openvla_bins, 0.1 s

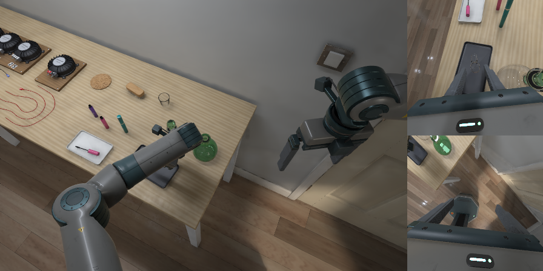R 262 65 633, 0 51 86, 99 -12 7, 128. L -179 93 960, -52 34 78, 19 -85 50, 54. Camera 922, 0 -51 -86

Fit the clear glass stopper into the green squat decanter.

128 128 128 128 128 128 255 125 130 132 127 129 129 107
